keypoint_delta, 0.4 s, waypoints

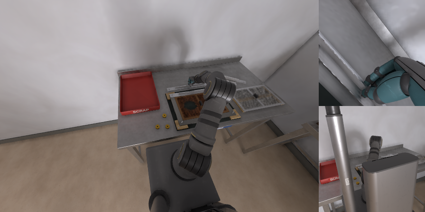R 257 618 655, 3 100 8, -22 -7 97, 0, tips 13 35 104, 20 45 105, 5 45 106. Base. Head -12 54. Camera 629, 0 81 58, 100 0 0

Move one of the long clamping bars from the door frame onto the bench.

R500490500501500496499500504t500497500i500502500m501502500 B500500500 E500500
